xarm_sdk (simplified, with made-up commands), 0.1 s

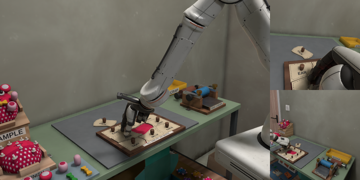R 555 330 853, 22 28 -94, 91 -41 9, 7, tips 21 50 177, 34 78 179, 9 79 177, -14 61 80, -31 59 72. Camera -414 760 1416, 84 -42 -34, -46 -89 -4
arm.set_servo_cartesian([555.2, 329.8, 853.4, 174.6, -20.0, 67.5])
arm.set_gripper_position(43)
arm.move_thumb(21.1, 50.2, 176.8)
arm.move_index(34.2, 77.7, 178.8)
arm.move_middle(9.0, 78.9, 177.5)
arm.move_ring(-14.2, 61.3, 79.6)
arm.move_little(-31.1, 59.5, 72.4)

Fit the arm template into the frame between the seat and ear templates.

arm.set_servo_cartesian([554.6, 331.5, 851.4, 174.5, -20.0, 67.5])
arm.set_gripper_position(0)
arm.move_thumb(23.9, 60.7, 173.8)
arm.move_index(32.7, 71.4, 176.4)
arm.move_middle(9.0, 75.9, 176.5)
arm.move_ring(-14.4, 61.7, 79.3)
arm.move_little(-30.3, 58.8, 72.4)
